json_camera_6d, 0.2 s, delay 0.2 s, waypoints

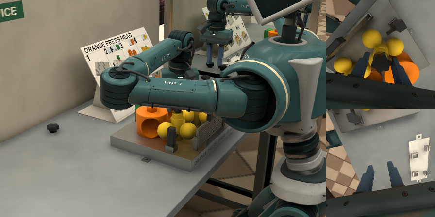R 191 -175 1489, 0 92 40, -85 -21 48, 31. L 47 -4 1242, -2 91 41, -100 2 -9, 49. Base. Camera 644, 1 -92 -40
{"right": {"position": [0.191, -0.175, 1.489], "rotation": [-0.525, 0.338, -0.781, -0.851, -0.213, 0.480], "gripper": 0.031}, "left": {"position": [0.047, -0.004, 1.242], "rotation": [0.088, 0.406, -0.910, -0.996, 0.020, -0.087], "gripper": 0.049}, "base": [0.000, 0.000, 0.000]}

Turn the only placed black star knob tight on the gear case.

{"right": {"position": [0.191, -0.175, 1.488], "rotation": [-0.525, 0.326, -0.786, -0.851, -0.213, 0.480], "gripper": 0.031}, "left": {"position": [0.046, -0.004, 1.242], "rotation": [0.789, 0.260, -0.557, -0.615, 0.314, -0.724], "gripper": 0.049}, "base": [0.000, 0.000, 0.000]}
